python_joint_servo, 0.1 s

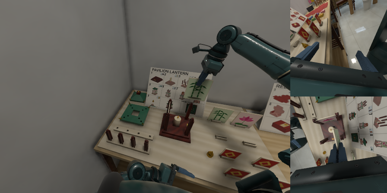R joints 88 67 -68 88 96 -101 -37, 480 -394 324, 10 18 -98, 86 -51 -1, 3. L joints 13 7 -66 97 73 -58 77, 163 -195 58, -44 -81 -39, -60 58 -55, 110. Torso joints 430. Base. Camera 113 -22 590, 76 -20 -62, -26 -97 0
right.servo_j([1.531, 1.175, -1.186, 1.529, 1.676, -1.760, -0.648])
right.gripper.move(0.003)
left.servo_j([0.232, 0.119, -1.145, 1.698, 1.275, -1.019, 1.350])
left.gripper.move(0.110)
torso.move(0.430)
base.move(0.000, 0.000, 0.000)

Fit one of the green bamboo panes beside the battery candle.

right.servo_j([1.524, 1.054, -1.192, 1.473, 1.638, -1.735, -0.595])
right.gripper.move(0.000)
